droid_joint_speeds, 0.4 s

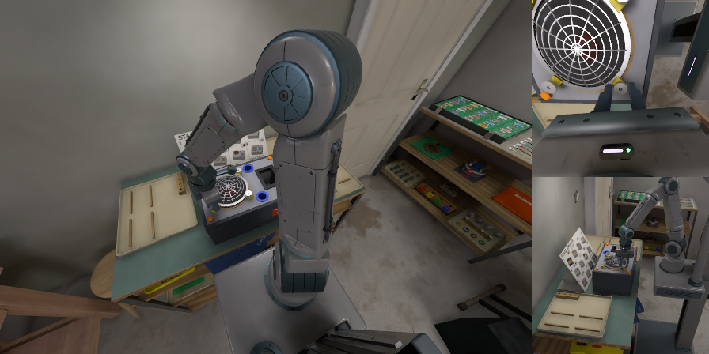R joints 24 12 53 132 -15 42 -55, 370 145 1050, 0 -1 -100, -100 -8 0, 30. Torso joints 593. Base. Camera -7 118 1599, 58 -27 -77, -42 -91 0

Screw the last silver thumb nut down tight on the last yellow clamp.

[0.43, 0.18, 0.53, 0.00, -0.30, 0.07, -1.74, 0.73, -0.002, 0.000, 0.000, 0.000]
